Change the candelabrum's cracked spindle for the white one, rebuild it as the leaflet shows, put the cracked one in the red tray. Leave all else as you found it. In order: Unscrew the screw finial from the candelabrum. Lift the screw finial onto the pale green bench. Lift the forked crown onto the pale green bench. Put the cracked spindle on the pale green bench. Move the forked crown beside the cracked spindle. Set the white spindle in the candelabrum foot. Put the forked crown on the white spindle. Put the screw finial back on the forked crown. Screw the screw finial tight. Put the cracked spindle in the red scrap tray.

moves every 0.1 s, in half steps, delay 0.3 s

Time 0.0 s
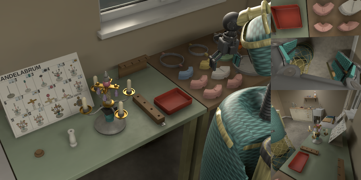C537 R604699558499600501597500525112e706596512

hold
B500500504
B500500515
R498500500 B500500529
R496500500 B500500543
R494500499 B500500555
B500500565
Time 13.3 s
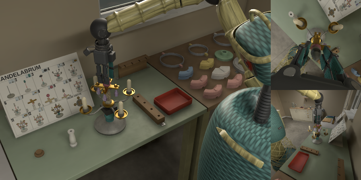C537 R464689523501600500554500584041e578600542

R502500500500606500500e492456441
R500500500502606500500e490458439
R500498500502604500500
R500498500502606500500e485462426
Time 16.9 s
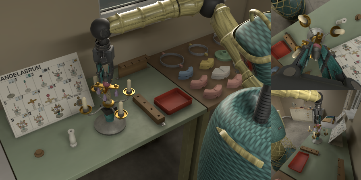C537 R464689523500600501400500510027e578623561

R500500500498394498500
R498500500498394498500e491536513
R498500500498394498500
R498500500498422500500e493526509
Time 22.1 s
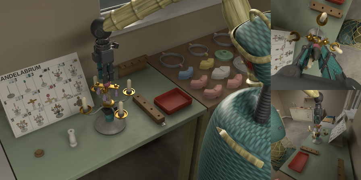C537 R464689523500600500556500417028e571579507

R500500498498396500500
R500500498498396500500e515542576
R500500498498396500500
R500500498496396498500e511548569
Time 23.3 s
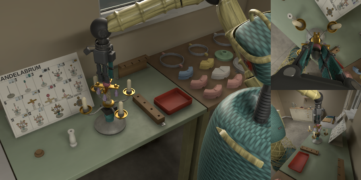C537 R464688523500600501532499595027e579602545

R500500498496396498500
R500500498496396500500e497546534
R500500498498396500500e497548532
R500500498498396500500
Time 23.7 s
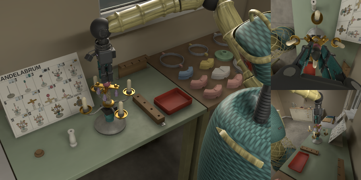C537 R464688523500600501449499586027e578614555

R500500498498396498500e494542523
R500500498498396498500
R498500498496396498500e492542521
R498500498498396498500
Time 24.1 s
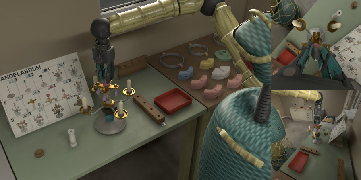C537 R464688523500600501406499535027e578621559

R498500498498396498500e492538515
R498500498498396498500
R498500498498396498500e491536513
R498500498498396498500
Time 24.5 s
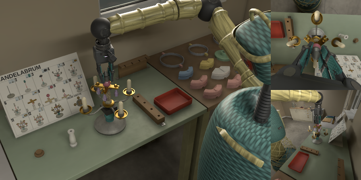C537 R464688523500600500413500451027e577631565

R498500498498404500500e493532511
R498500498500438500500
hold
hold
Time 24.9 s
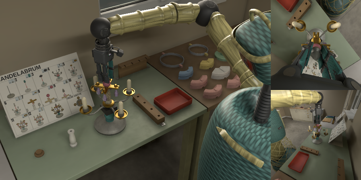C537 R464688523500600500463500407027e576636567

hold
R498500498500516500513
R498500498500536500500e500492496
R500500498500566500500
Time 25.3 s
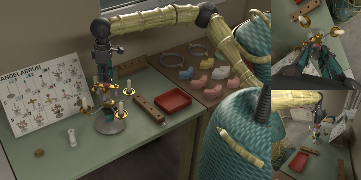C537 R464688523500600500480500402027e575639568

R500500498500592500500e505474490
R500498498502604500500
R500498498502606500500e505466486
R500500500502608500500
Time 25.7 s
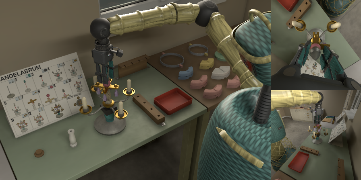C537 R464688523500600500447500415040e576636567

R500500500500608502500e508466485
R500498500500606502500e508466485
R500498500500606500500e504466482
R500498500502608500500
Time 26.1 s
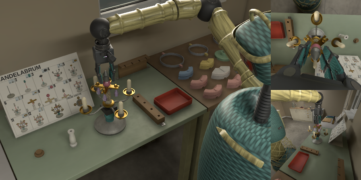C537 R464689523500600500402501479040e577629564

R500500498502610500500e505458474
R502498498502612500500
R502500500500612500500e503458472
R500500500500612500500
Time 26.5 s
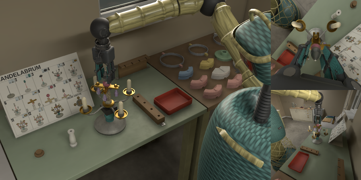C537 R464688523500600500417500555040e578621559

R500500500500610500500e499458466
R500498500502612500500e500456464
R500498500502612500500
R500498500502612500500e499452454
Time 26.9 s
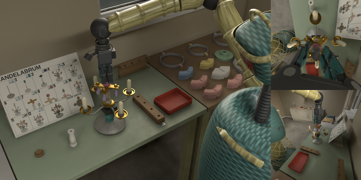C537 R464689523500600500485500599040e579611553

R500498498502612500500
R500500500500612500500e495452447
R500498500500610500500e493454447
R500500500502610500500e492456441
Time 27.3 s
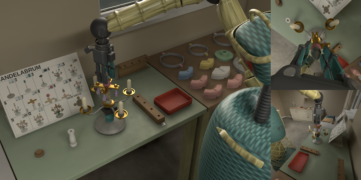C537 R464688523500600500571500570040e578598541

R500500500502612500500
R500498498502612500500e487456428
R500498500502612500500
R500500500502612500500e481462424
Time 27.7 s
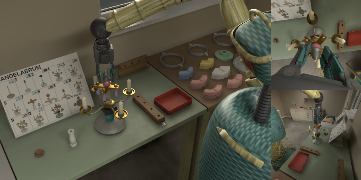C537 R464689523500600500600500496040e576589528

R500498500502612500500
R502498500500582500500
R500498500500536500500
R500500500500508500500
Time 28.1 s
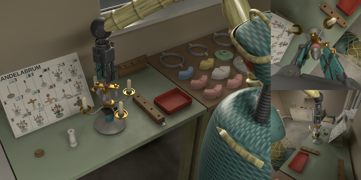C537 R464688523500600500571500430040e573582516

hold
R500500498500500500482
R500500498500490500500
R500500502500474500500e508508525
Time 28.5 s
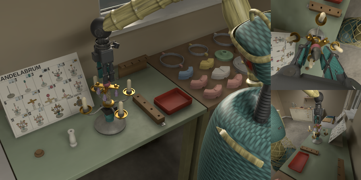C537 R464688523500600500550500413040e571579507

R502500500500448500500
R502500500500418500500e518526564
R502500500498400500494
R502500500498396500500e516540578
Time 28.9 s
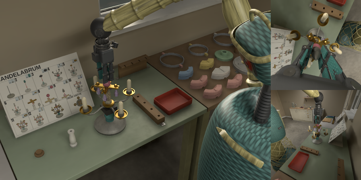C537 R464688523500600500561500421027e572579509

R500500498498396500500
R500500498498396500500e513546572
R500500498498394498500
R500500498498394498500e508548565
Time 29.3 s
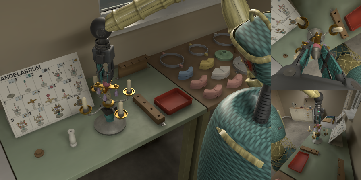C537 R464688523500600501600500490027e576588527

R500500498498396498500
R500500498498396498500e503550555
R500500498498396498500
R500500498498396498500e501550546
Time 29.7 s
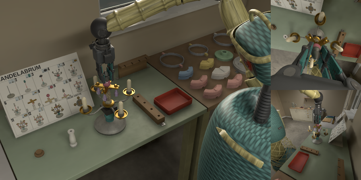C537 R464688523500600501577500563027e578597540

R500500498498396498500
R500500498498396498500e498548540
R500500498498396498500
R500500498498396498500e497546534
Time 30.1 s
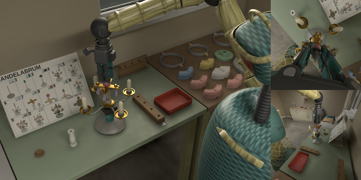C537 R464688523500600501511499599027e579607549

R500500498498396498500
R500500498496396498500e495546530
R500500498496396498500
R500500498496396498500e495544526
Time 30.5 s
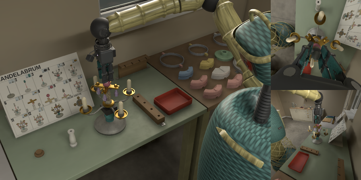C537 R464688523500600501447499585027e579614555

R500500498498396498500
R500500498498394498500e494542522
R500500498498394498500
R500500498498396498500e492540517
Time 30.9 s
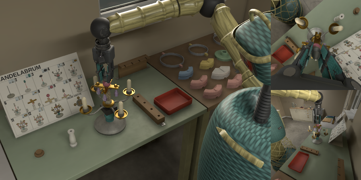C537 R464688523500600501403500523027e578623561

R498500498498396498500
R498500498498396498500e491536513
R498500498498396498500
R498500498498396498500e491534511
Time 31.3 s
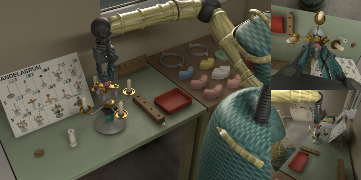C537 R464688523499600501415500448027e577631565

R498500498500424498500
R498500498500464500500
hold
hold
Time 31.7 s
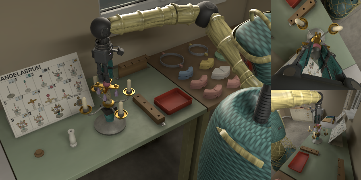C537 R464688523500600500473500404027e576638567

R498500498500516500513
R498500498500536500500e500494498
R500500498500566500500
R500500498500590500500e505474490
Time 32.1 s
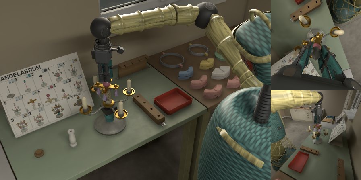C537 R464688523500600500480500402027e575639568

R500498498500602500500
R500500500502604500500e507468487
R500500500502604500500
R502500500502604500500e505468486
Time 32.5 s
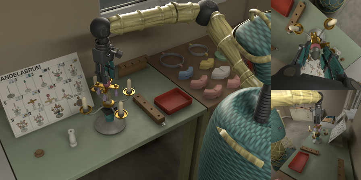C537 R464688523500600500433500426040e576635566

R500498498500604500500
R500500498500604500500e506466482
R500498500502604500500
R500498500502604500500e506462478
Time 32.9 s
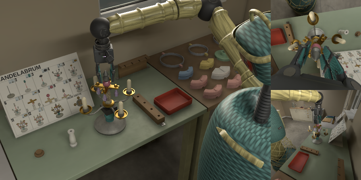C537 R464688523501600500400501504040e577626562

R500498500502604502500
R500500500500604500500e504464478
R500498500500604500500
R500500498502602500500e501460470
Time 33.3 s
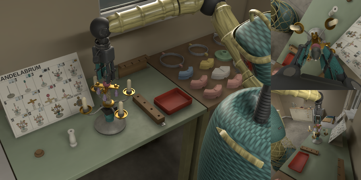C537 R464688523500600500431500573040e578618557

R500500498502602500500
R500498500502604500500e501458466
R500498500502604500500
R500500500500604500500e498456460
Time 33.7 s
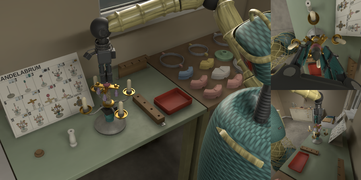C537 R464688523500600500492500600040e579611553

R500498500500604500500
R500498500502604500500e497456451
R500498500502604500500
R500500498502602500500e493458445
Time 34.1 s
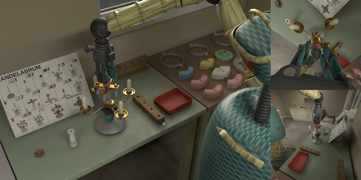C537 R464688523500600500564500577040e578602544

R500500500502602500500
R502500500500604500500e490458439
R500498500502606500500e488460437
R500498500502604500500
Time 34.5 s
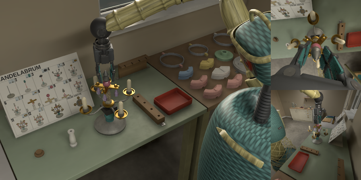C537 R464688523500600500599500510040e577592533

R500500500502602500500
R500498498502596500500e485472430
R500498498500560500500
R500498502500522500500
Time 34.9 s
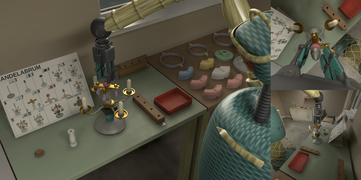C537 R464688523500600500577500437040e574583519

hold
hold
R500500496500482500482
R500502498500462500500
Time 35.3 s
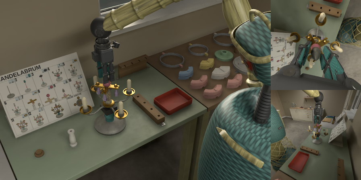C537 R464688523500600500549500413040e572580509

R500502502500436500500
R502500498498410500500e517528570
R502500498498396500500
R502500498498394500494e516542578
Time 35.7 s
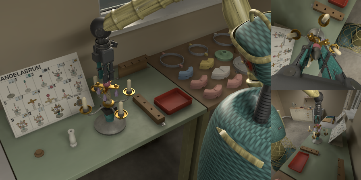C537 R464688523500600500565500424027e573580512

R500500498498396500500
R500500498496394500500e511548571
R500500498498394498500e509550567
R500500498498394498500
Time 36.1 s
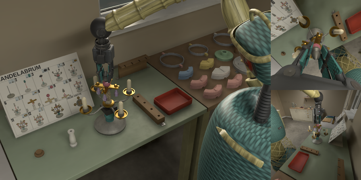C537 R464688523500600501599500489027e576587526

R500500498498396498500e505550555
R500500498498396498500
R502500498498396498500e501550548
R500500498498394498500
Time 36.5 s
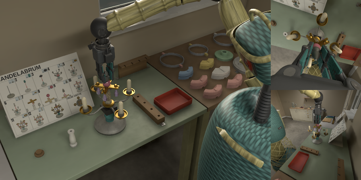C537 R464688523500600501578500562027e578597539

R500500498498394498500e500548540
R500500498498396500500
R500500498498396500500e498546536
R500500498498394498500
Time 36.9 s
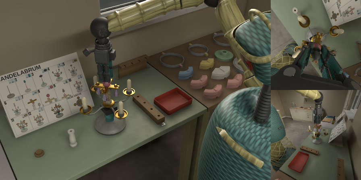C537 R464688523500600501502499600027e579609551

R500500498498394498500e495546530
R500500498498396498500
R500500498496396498500e495544526
R500498498496394498500
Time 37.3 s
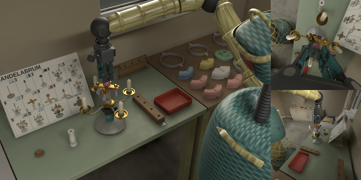C537 R464688523500600501438499579027e579616556

R500496498498396498500e494542522
R500496498498396498500
R500496498498396500500e492536515
R500494498498394500500e492536515
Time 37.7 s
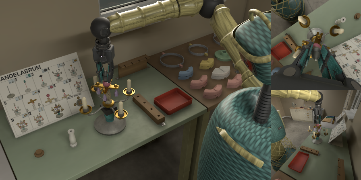C537 R464687523500600500401500513027e578624561

R500494498500396500500
R500494498500396500500e493530511
R500494498498396500500
R500496500498402500500e493530509
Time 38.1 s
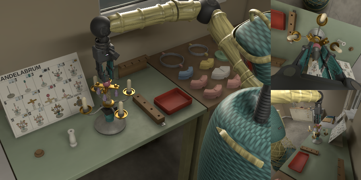C537 R464687523500600500421500439027e577632565

R498496500500438500500
hold
R500498498
hold
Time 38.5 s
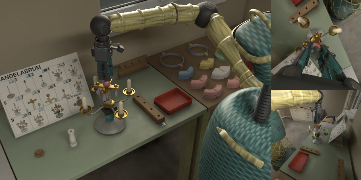C537 R464686523500600500481500402027e575638567

R500500500500500500500
hold
R500492502500508500500
R501482510500524500500
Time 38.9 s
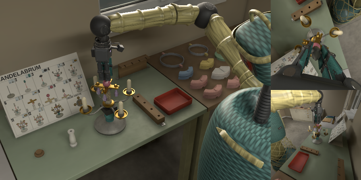C537 R464686523500600500484500401027e575639568

R503478532500542500500e514486501
R506480565500558500500e525490509
R509496595500568500500e535496513
R513520614502574500500e538506518
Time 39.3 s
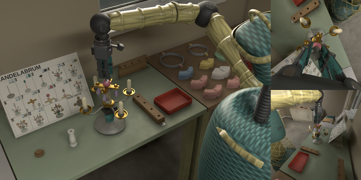C537 R464683526500600500468500405027e577637567

R511548616502576500500e536520522
R510572605502576500500e530528523
R509594589502576500500e522534522
R507608573502574500500e516538520
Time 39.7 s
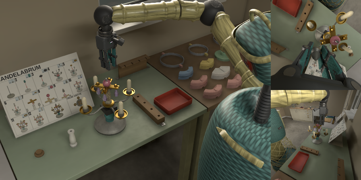C537 R466687549500600500424500435027e584638571

R504618557502574500500e508542517
R504626543502576500500e505542515
R503630530502572500500e501546514
R504632520502564502500e495550514
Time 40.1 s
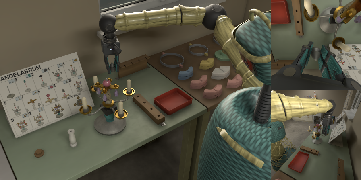C537 R468706564500600500402500479027e587644575

R503626512502554502500e493552511
R501614506500540500500e489546507
R502592500500524500500e489540505
R500564498
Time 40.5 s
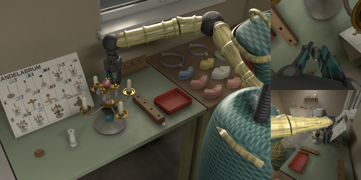C537 R469734571500600500405500530027e587654578

R500540498
R500522498
R500514498
R500506500
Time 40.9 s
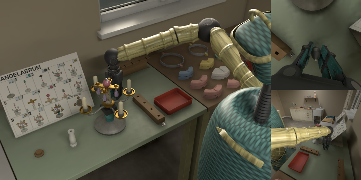C537 R469752572500600500410500544027e585664579

R500502500
hold
hold
hold
